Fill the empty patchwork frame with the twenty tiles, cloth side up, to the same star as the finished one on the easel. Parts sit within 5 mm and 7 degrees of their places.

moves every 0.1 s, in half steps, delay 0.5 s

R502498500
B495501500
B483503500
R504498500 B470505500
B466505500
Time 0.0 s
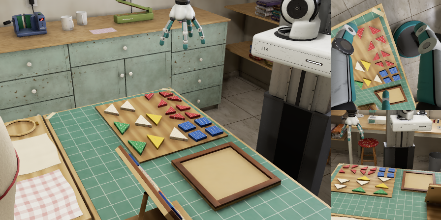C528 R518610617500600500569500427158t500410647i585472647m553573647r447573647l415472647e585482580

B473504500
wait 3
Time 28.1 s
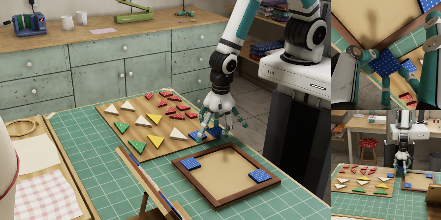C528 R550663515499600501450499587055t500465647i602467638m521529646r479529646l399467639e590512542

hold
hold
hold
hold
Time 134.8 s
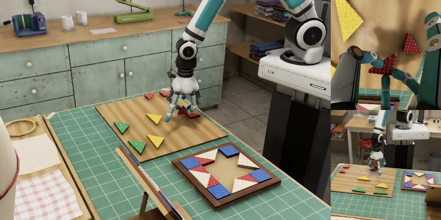C528 R522664553499600501594501466025t500479632i600468639m512516633r488516633l399467639e577515560

R557506388498496498500
R551518396
R539528418498498498500
R526528448498498500500
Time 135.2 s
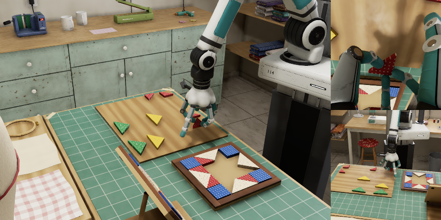C528 R535664528500600501595501469025t500479632i600468640m512516633r488516633l399467639e583514548

R512520476
R504508492
hold
hold
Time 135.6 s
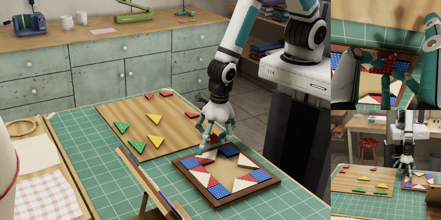C528 R546667504500600501596500471025t500479632i599468640m512516633r488516633l399467639e586517536

hold
hold
hold
R498498504
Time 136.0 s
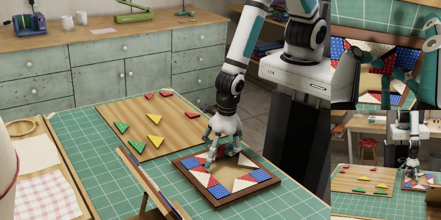C528 R549670499500600501596500471025t500479632i599468640m512516633r488516633l399467639e586519533

hold
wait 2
R500506504500498500500t500502499i501500499m499498499
R500512504i502499498r502499499l494498496
R500516504498498500500i504499498m499499499l494498495
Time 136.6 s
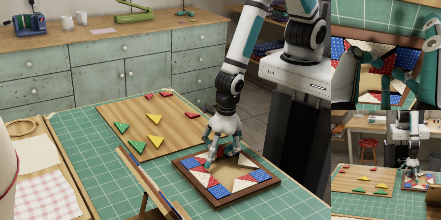C528 R548670499500600500596500472025t500479632i599468640m512516633r488516633l399467639e586519533

R502514504t500501499i504499497l494498495
R502510506500500500500i504499497
R500506506i505498496l499500499
R500504508r501499500
R500504508i507498494l500500499
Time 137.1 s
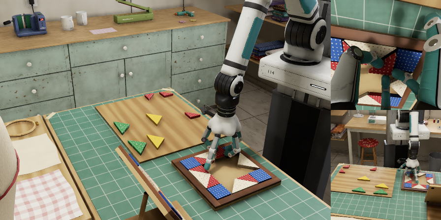C528 R548673499500600500596500473025t500479633i602467638m512516633r488517633l396466637e584520532

Rl499499499
R500500504i503499497
Rr501499499l498499499
Rt500501500
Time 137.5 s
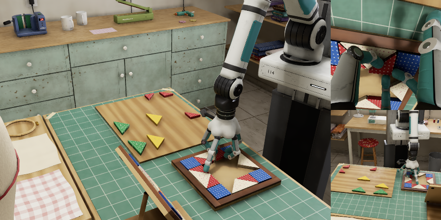C528 R548675500500600500596500473025t500479632i606466636m512516633r488517633l393466634e583521531

Ri503499497m500499500
Rt500501500i501500499m500499500r501500500
R502496502t500500499i501500500m500501500r500501500l500500499
R502494502t500499500m500501500r499501500l499500499
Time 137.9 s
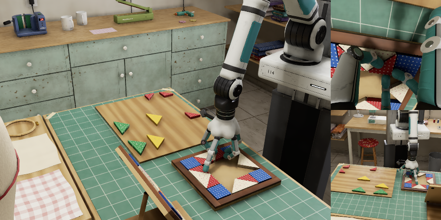C528 R548675501500600500596500473025t500479632i607465635m512516633r488517633l392465633e583521531

R500492502t500498500m501501500r499501500l501500500
R500480502t500496500i503499497m502503500r498503500l499500499
R496464510t500495500i505498496m503504500r497504500l498499498
R484452542500506500500t500497500i505498496l496499497
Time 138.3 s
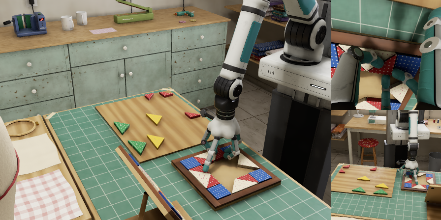C528 R548675501500600500596500473025t500479633i605466636m512516633r488517633l391465633e583521531

R471452580500514500500i504499496
R459468610500528500500i502499498
R453486626500538500500
R451496630500544500500i503499497
